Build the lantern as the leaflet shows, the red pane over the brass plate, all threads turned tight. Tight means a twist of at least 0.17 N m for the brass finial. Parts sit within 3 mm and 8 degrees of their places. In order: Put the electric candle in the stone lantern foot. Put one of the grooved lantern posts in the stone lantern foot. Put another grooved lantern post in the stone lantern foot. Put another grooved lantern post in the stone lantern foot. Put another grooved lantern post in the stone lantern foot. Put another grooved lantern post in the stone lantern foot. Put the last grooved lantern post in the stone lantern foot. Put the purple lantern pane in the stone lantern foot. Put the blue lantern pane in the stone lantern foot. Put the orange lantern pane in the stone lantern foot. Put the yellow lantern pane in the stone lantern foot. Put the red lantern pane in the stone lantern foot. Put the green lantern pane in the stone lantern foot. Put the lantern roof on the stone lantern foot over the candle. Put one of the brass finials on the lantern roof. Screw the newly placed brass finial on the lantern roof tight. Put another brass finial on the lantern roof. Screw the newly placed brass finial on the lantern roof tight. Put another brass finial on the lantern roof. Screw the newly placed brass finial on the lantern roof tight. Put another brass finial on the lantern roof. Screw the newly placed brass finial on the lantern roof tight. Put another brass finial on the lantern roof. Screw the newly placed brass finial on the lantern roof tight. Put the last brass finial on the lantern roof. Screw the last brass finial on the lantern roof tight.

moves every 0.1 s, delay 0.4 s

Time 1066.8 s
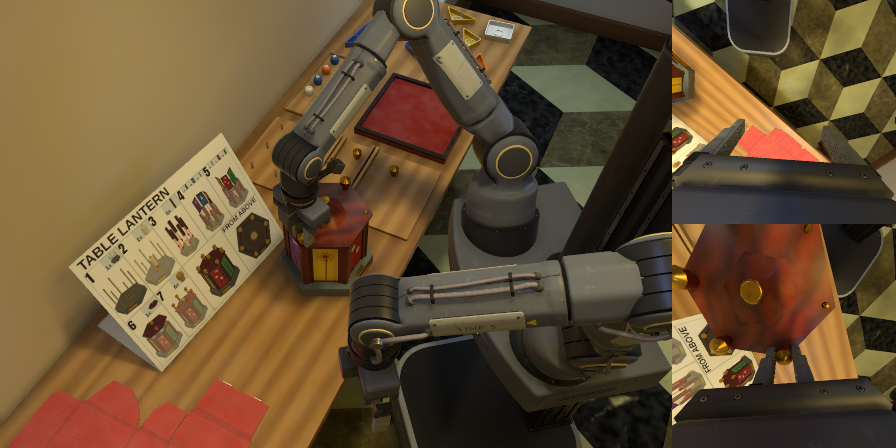C552 R483752433500600500563500422022e530655483 L512721342500600500520500402110e587640337

R501499500500557500500e503496490
R501499500500557500500
R501499500500559500500
R501499500500558500500
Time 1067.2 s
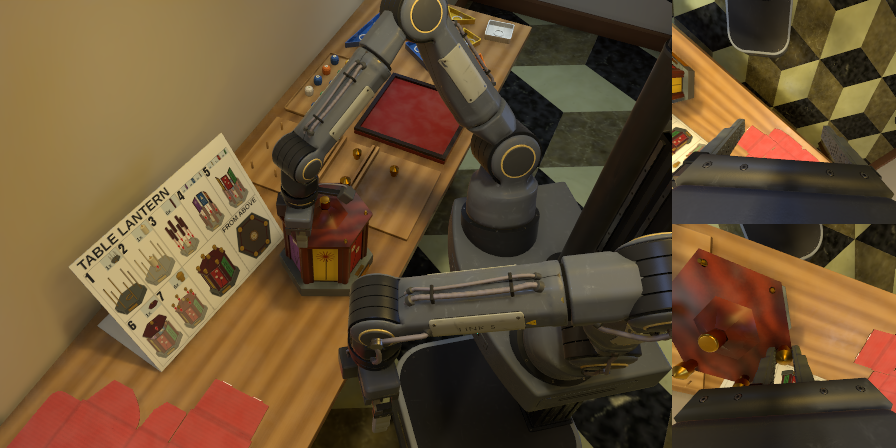C552 R483752433500600500492500400022e533651478 L512722342500600500520500402110e587640337

R501499500500558500500
R501499500500558500500
R501499501500556500500e504498489
R501499501500541500500
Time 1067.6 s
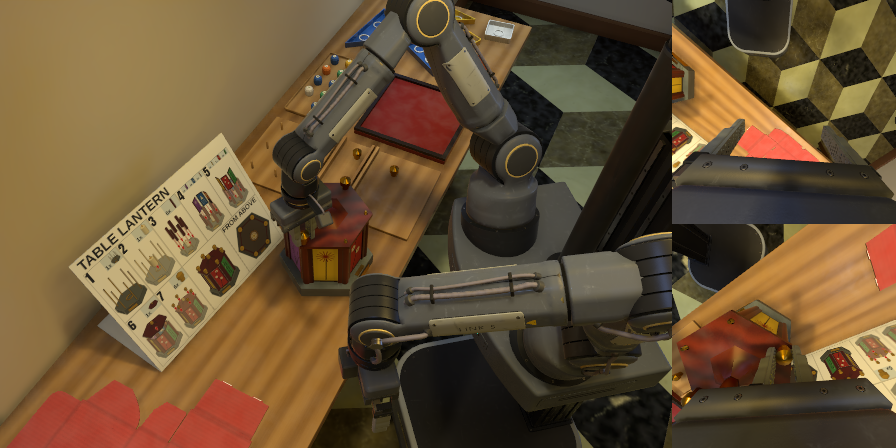C552 R483752433500600500414500450022e535649473 L512721342500600500520500402110e587640337

R501499501500525500500
R501499500500513500500
hold
hold
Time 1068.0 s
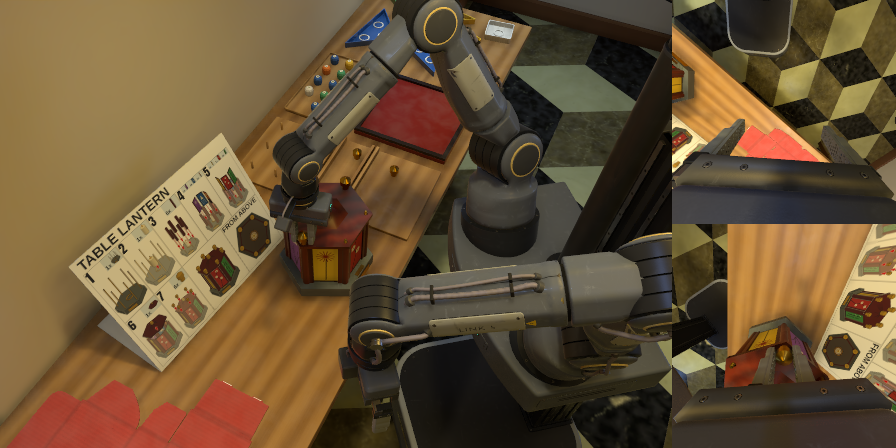C552 R483752433500600500405500530023e537647467 L512722341500600500520500402110e587640337

R501499500500500500510
hold
hold
hold
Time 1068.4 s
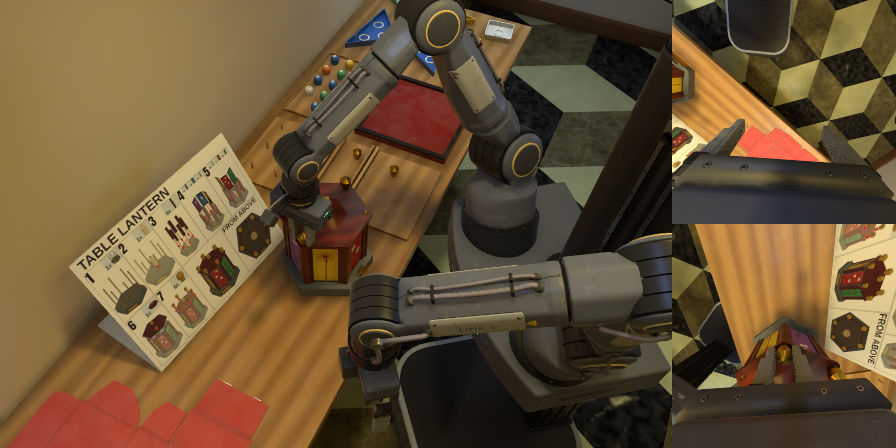C552 R483752433500600500414500551023e538647466 L512721341500600500520500402110e587640337

hold
R501500501
R502498501500499500500
R502486502500492500500
R505474506500483500500
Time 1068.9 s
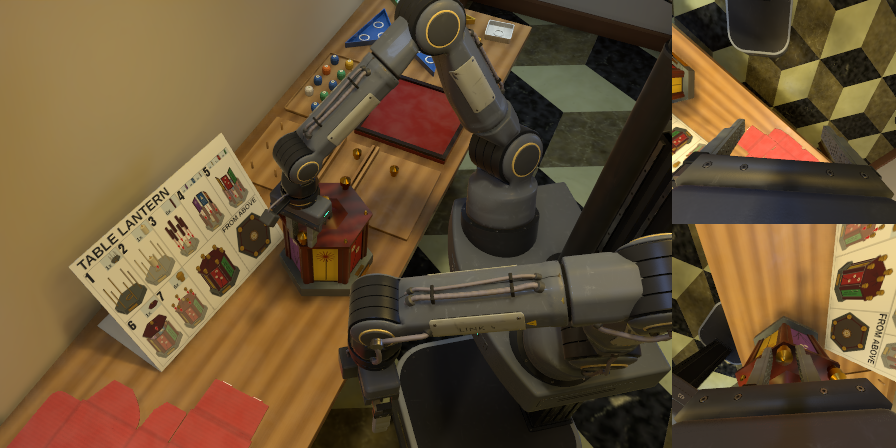C552 R483752433500600500414500551033e538647466 L512721342500600500520500402110e587640337

R514470521500471500500
R524475538500464500500
R530483549500462500500
R533493552500464500500
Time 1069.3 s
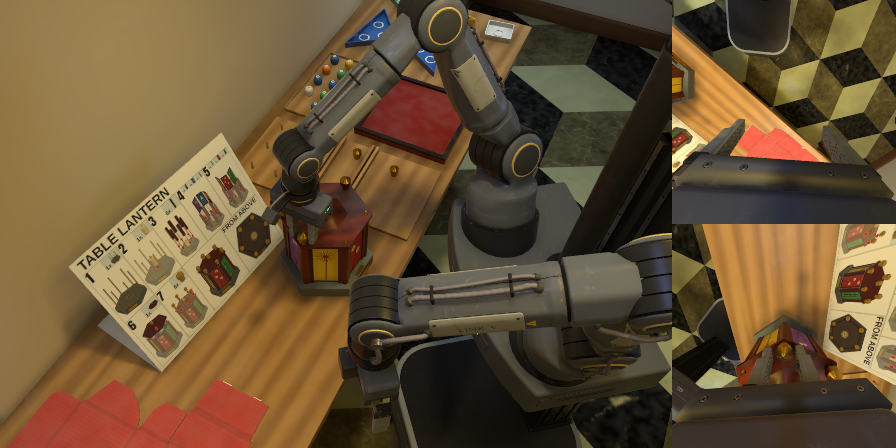C552 R483748434500600500410500544033e539646467 L512722341500600500520500402110e587640337

R535497554500464500500
R535497554500465500500
R535498555501464499500
R534501554501465499500
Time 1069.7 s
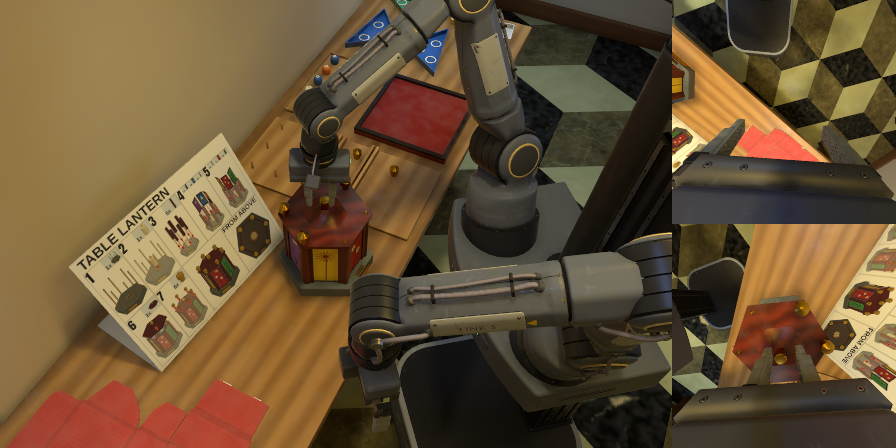C552 R493739450500600500400500495033e551641480 L512721342500600500520500402110e587640337

R534509553501463500500
R533519550500463500500
R530528546500464499500
R528536544501464499500
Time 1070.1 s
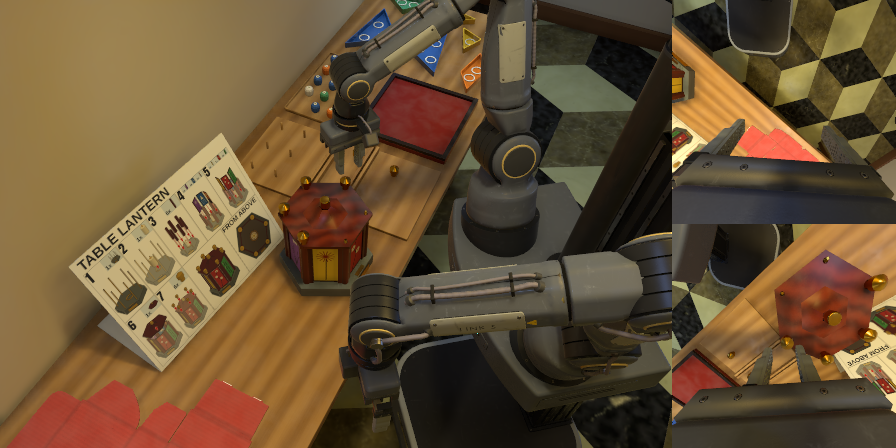C552 R506738470500600500413499451033e570639491 L512721342500600500520500402110e587640337

R526539542501465500500
R527540542501465500500
R526537539501467500500
R525537538501467500500
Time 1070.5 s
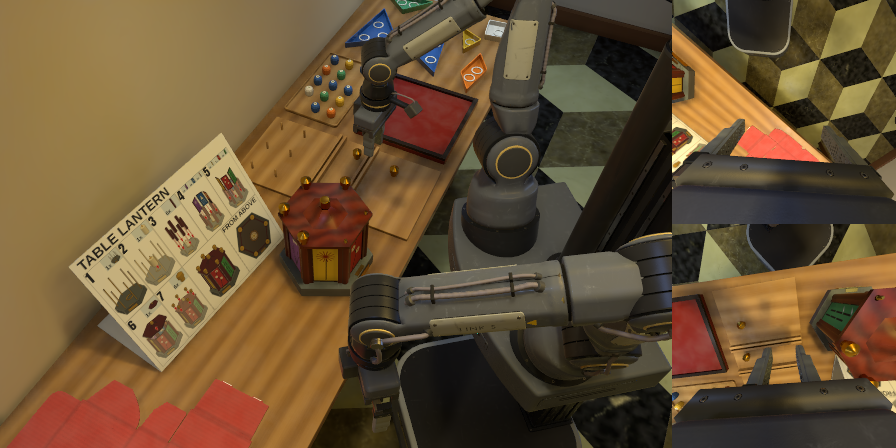C552 R521748494500600499456499410033e581638493 L512721342500600500520500402110e587640337

R519537531500474501500
R514539523500481500500
R508532513501489500500
R504521504
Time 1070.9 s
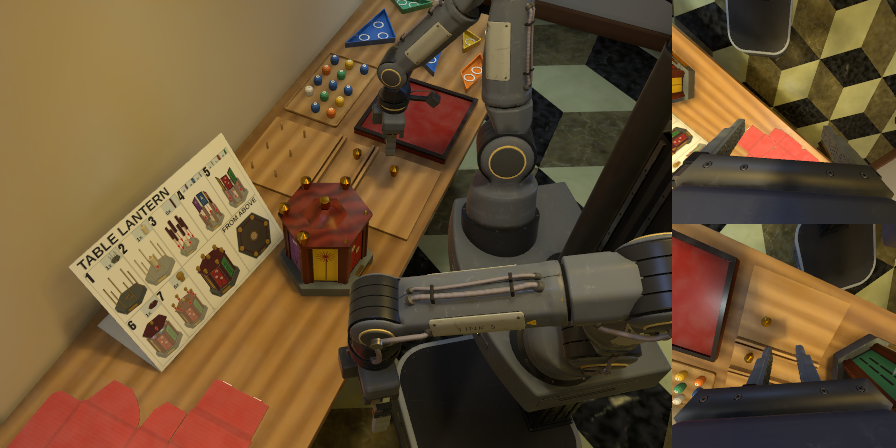C552 R532765511500600500505500400033e572639493 L512721342500600500520500402110e587640337

R502511500
R501506499
hold
R501500500
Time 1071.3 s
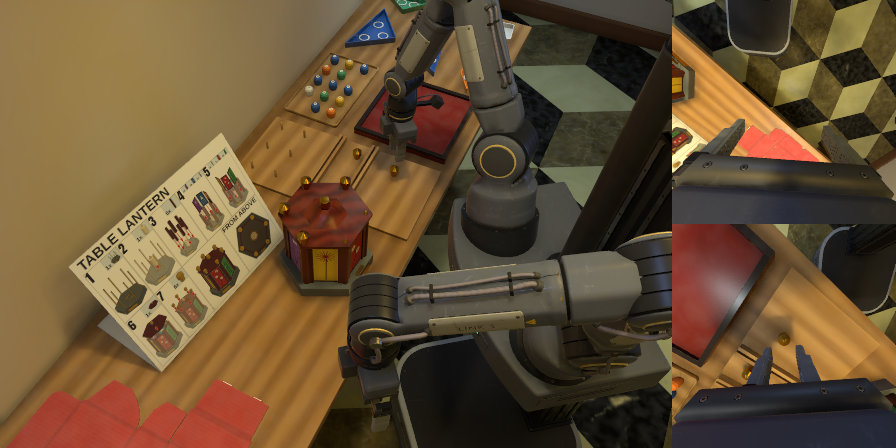C552 R537779519500600500529500404033e557646500 L512721342500600500520500402110e587640337

R501500500
hold
hold
R500512499
R500524499
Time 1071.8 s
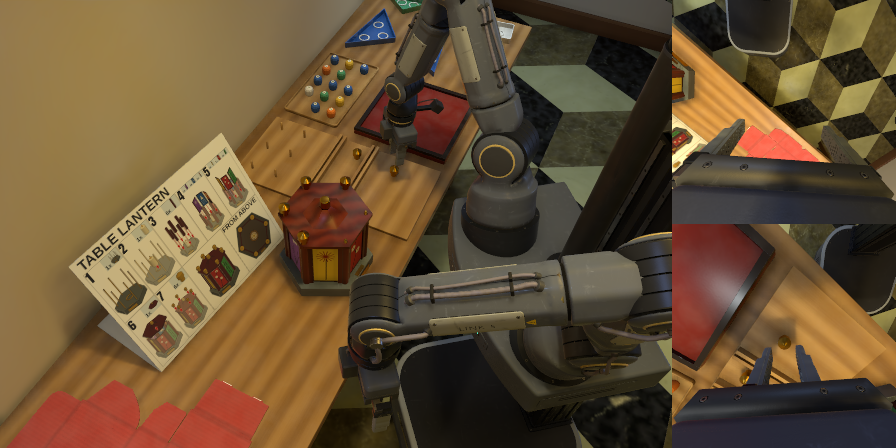C552 R537782519500600500529500404033e554649502 L512721342500600500520500402110e587640337

R501529500
R501526500500500500467
R501515500
R501504500
hold
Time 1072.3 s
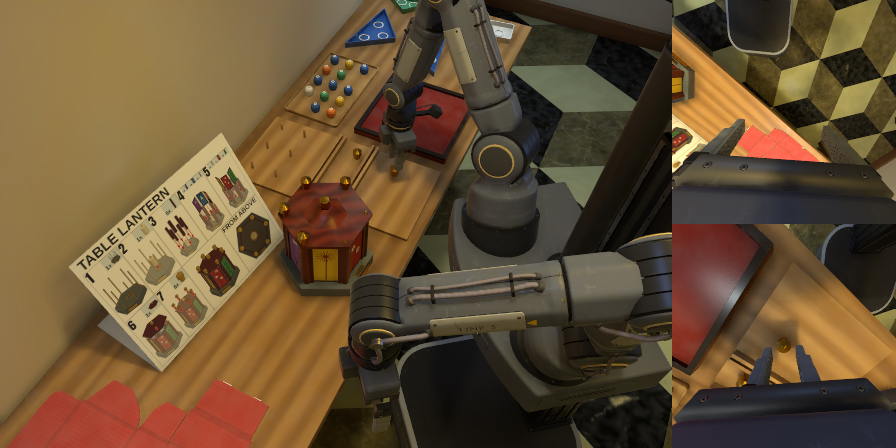C552 R537787519500600500529500404033e550652506 L512721342500600500520500402110e587640337

hold
R501499499
R501497499
R501485500
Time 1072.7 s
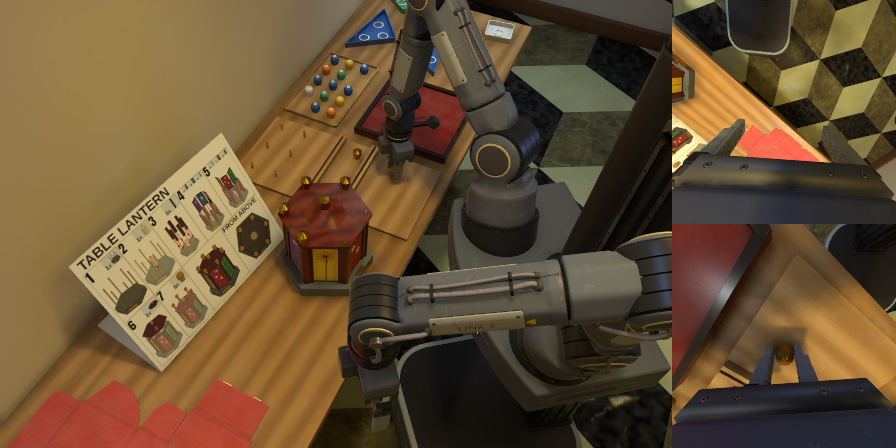C552 R537795519500600500529500404023e545658510 L512721342500600500520500402110e587640337

R501470499500499500500
R499455493500492500500
R495445485500483500500
R492447471500469500500
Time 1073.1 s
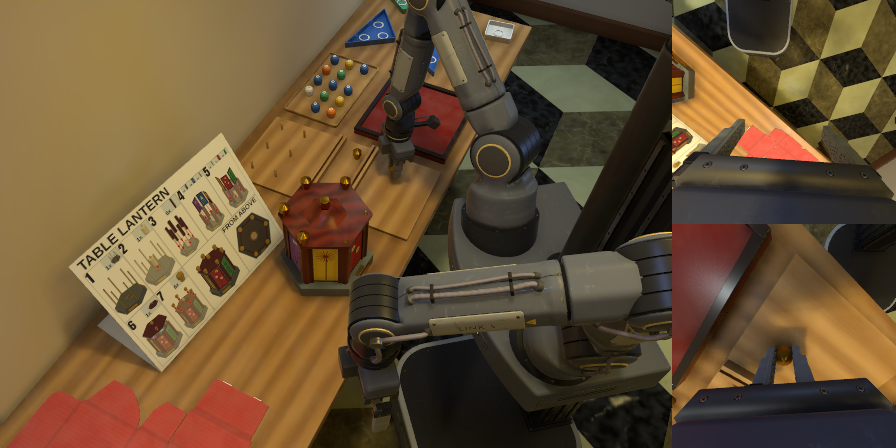C552 R537794519500600500528500404023e545658510 L512721342500600500520500402110e587640337

R489454461500456500500
R487456455500449500500
R486456454500447500500
R486456453500446500500
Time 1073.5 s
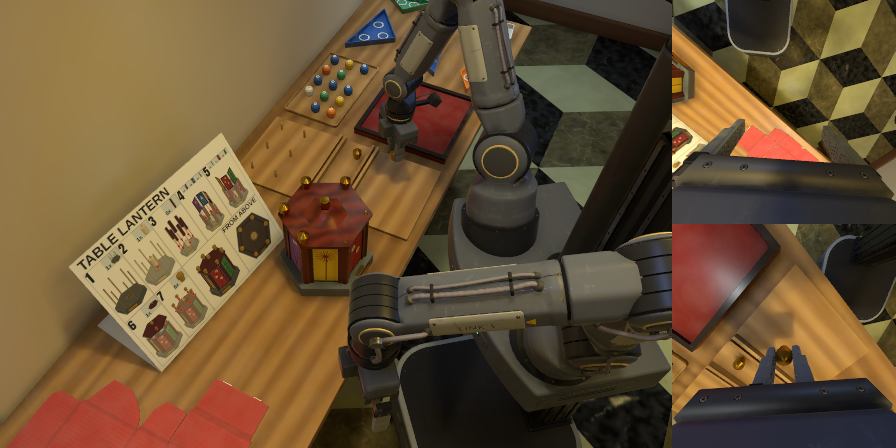C552 R536777516500600500540500408022e558645499 L512721342500600500520500402110e587640337

R485458453499446500500
R485461452499447499500
R484463449499445499500
R483472446499446500500
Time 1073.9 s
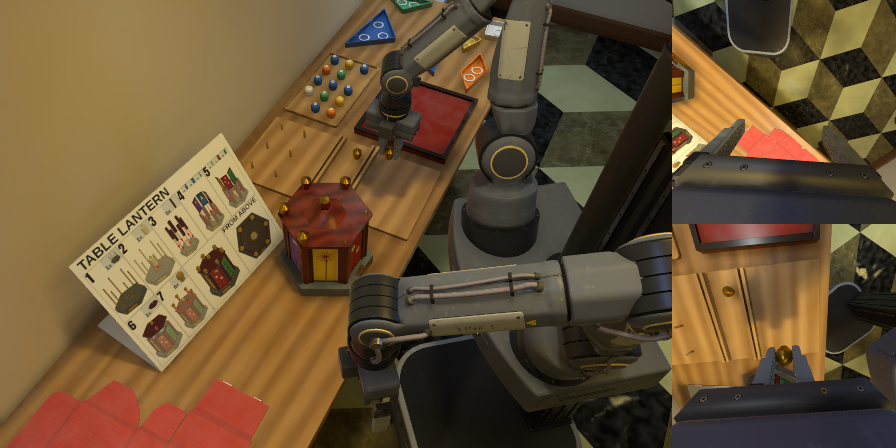C552 R529755496500600501594501465022e580638492 L512721342500600500520500402110e587640337

R482482443499447500500
R484494446500452500500
R487504455499461500500
R491514469499473500500
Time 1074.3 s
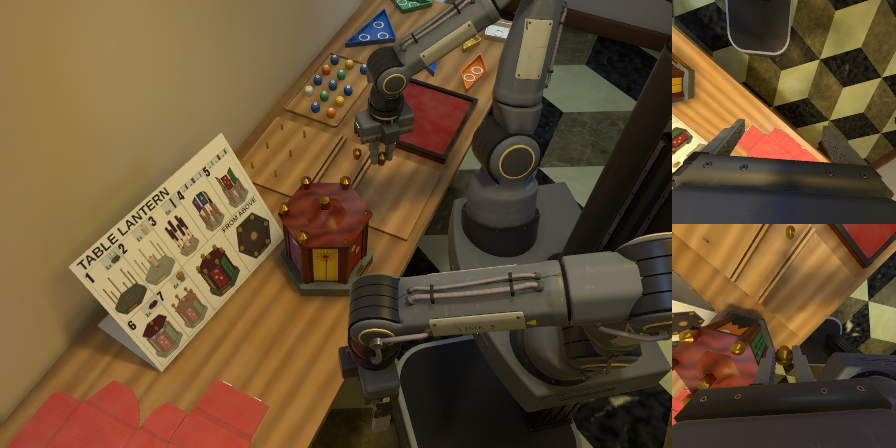C552 R522739475500600501591500542022e587639494 L512721342500600500520500402110e587640337

R496520484499487500500
R500518494499495501500
R500512499
R500507500
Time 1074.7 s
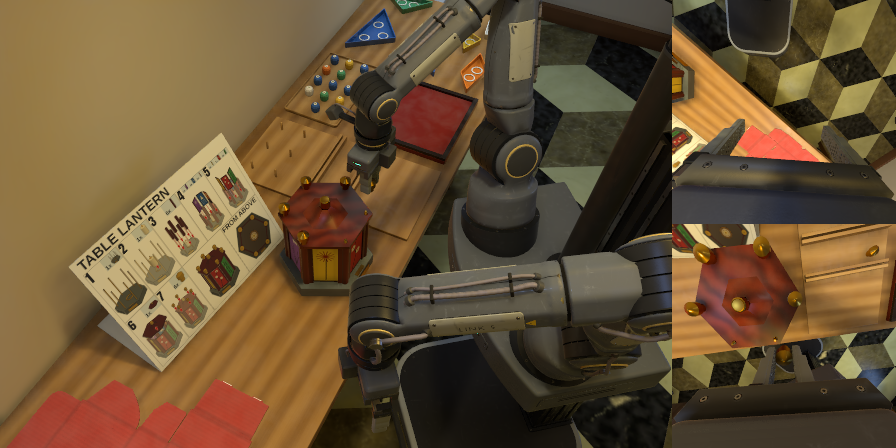C552 R516738454500600501546499589022e574639491 L512722341500600500520500402110e587640337

R501506500
R501505500
R501504501
hold
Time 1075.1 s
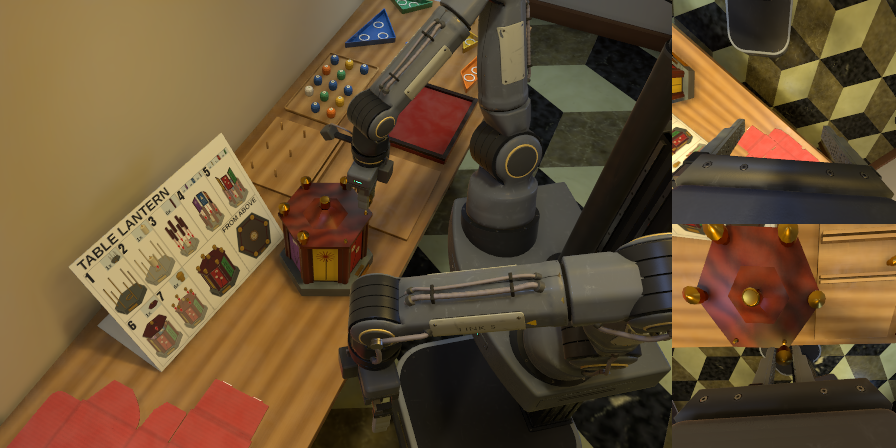C552 R515744452500600500539500592023e567639489 L512721342500600500520500402110e587640337

R501501500
hold
hold
hold
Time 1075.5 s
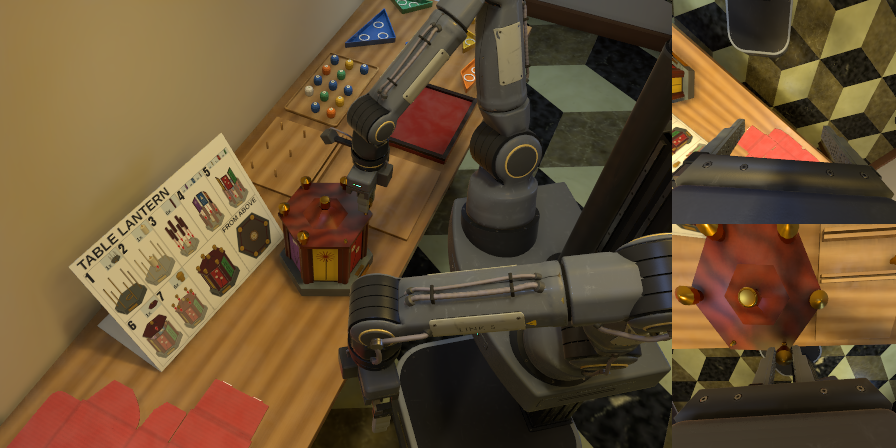C552 R515747452500600500540500592023e565639488 L512721342500600500520500402110e587640337

R500502500500488500500
R500505500500476500500
R500505500500471500500
R501504500500470501500
R501504500500473501500
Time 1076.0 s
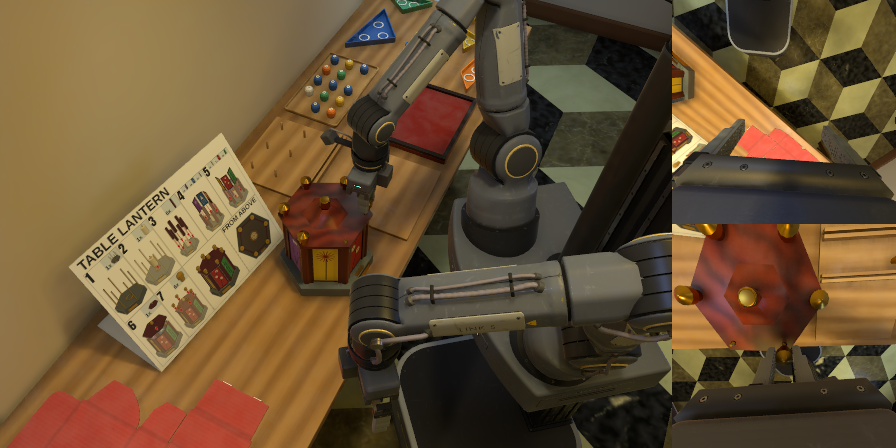C552 R515747452500600500540500592023e564639488 L512721342500600500520500402110e587640337

R501505500500475500500
R501504500500480500500
R501503500500489500500
R501502500500516500500
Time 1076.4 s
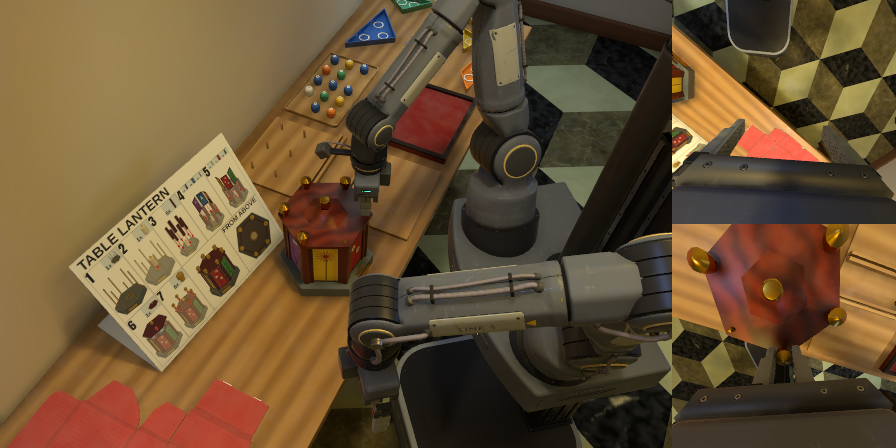C552 R515749452500600500507500600023e562640488 L512722342500600500520500402110e587640337

R501502501500543500500
R501502501500558500500
R501502501500562500500
R501502500500560500500
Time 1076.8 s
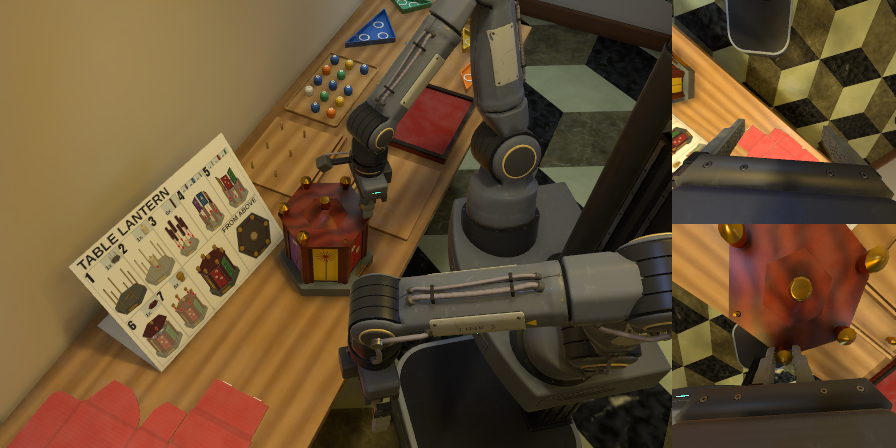C552 R515751452500600500474500596023e561640488 L512721342500600500520500402110e587640337

R501502500500561500500
R501502500500561500500
R501502500500562500500
R501502500500561500500
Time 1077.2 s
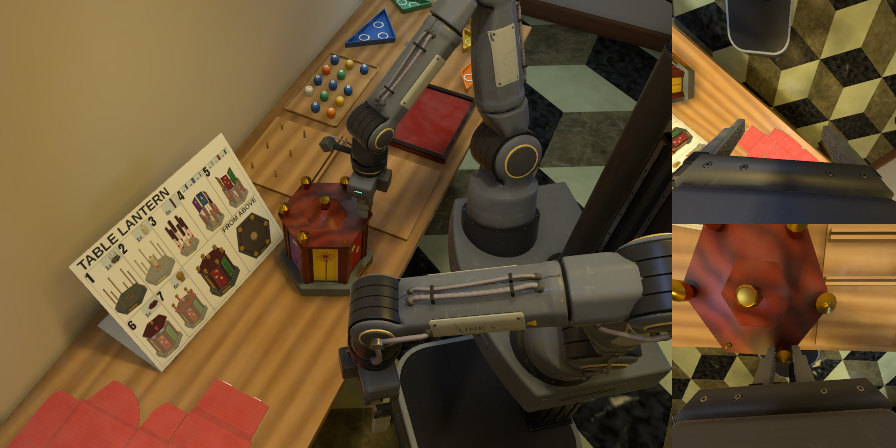C552 R515751452499600500535500594023e561640487 L512722341500600500520500402110e587640337

R501502500500562500500
R501502500500562500500
R501502500500562500500
R501502499500561500500
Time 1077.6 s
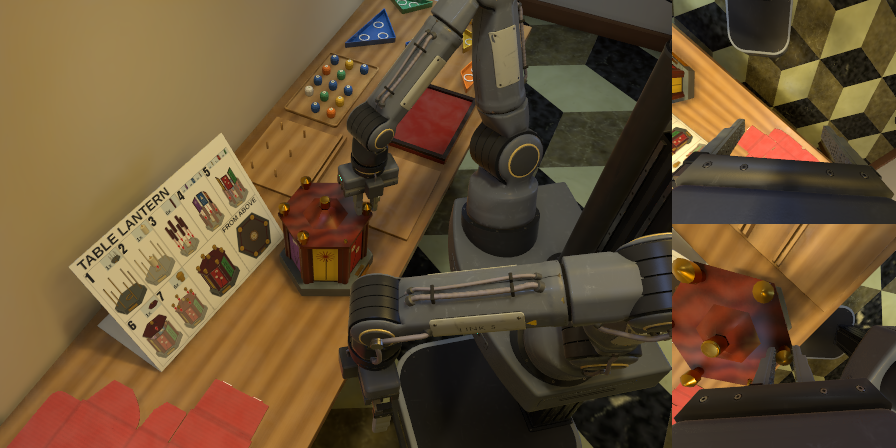C552 R515751452500600501598500522023e562639485 L512721342500600500520500402110e587640337

R500502499500561500500
R500502499500562500500
R500502500500561500500
R500502500500562500500
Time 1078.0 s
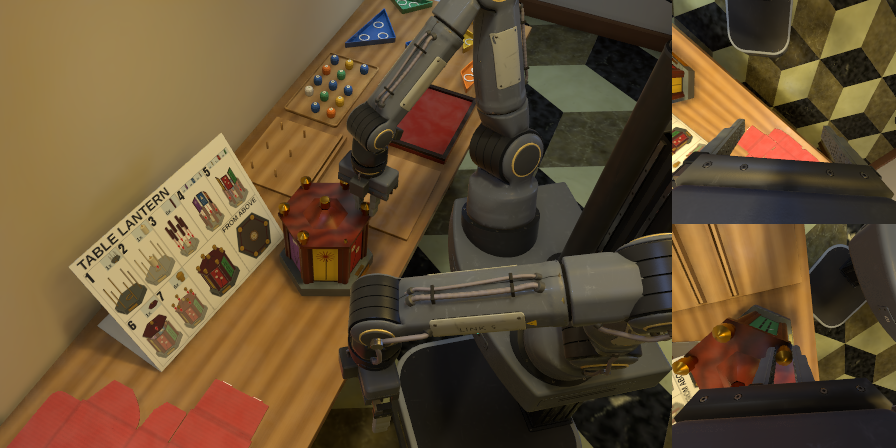C552 R515751452500600501578500437023e562639484 L512721341500600500520500402110e587640337

R500502500500561500500
R500502500500562500500
R500502500500561500500
R500502500500561500500
